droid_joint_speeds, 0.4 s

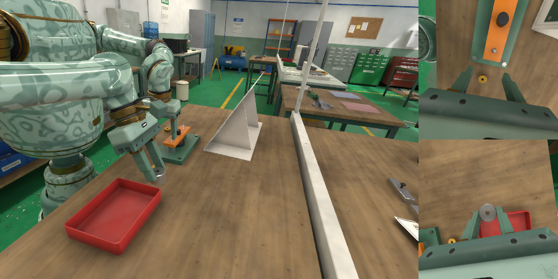R joints 77 76 -79 128 -148 95 42, 434 -353 142, 36 -12 -92, -28 -96 1, 34. L joints 88 -10 -93 76 117 -112 15, 416 -103 113, 4 10 -99, 95 -30 1, 62. Torso joints 355. Base. Camera 523 -742 425, 6 89 -46, 100 -4 6

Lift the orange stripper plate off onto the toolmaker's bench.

[0.00, 0.00, 0.00, 0.00, 0.00, 0.00, 0.00, 1.00, 0.04, 0.41, -0.12, 0.28, -0.01, -0.10, -0.05, 0.44, 0.000, 0.000, 0.000, 0.000]
